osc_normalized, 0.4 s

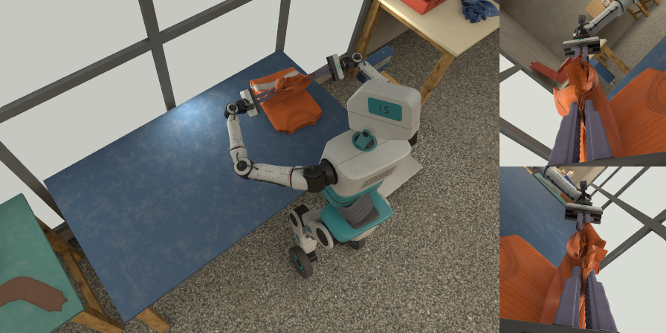R 598 -110 188, 14 98 -14, 78 -2 62, 7. L 597 111 188, 15 -98 -14, -78 -3 -62, 8. Base. Camera -452 848 1684, 42 -25 -87, -47 -88 3

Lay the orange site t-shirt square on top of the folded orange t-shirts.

[-0.097, 0.001, -0.111, -0.036, -0.105, 0.045, 0.93, -0.090, 0.003, -0.108, 0.041, -0.107, -0.049, 0.88, 0.000, 0.000, 0.000]
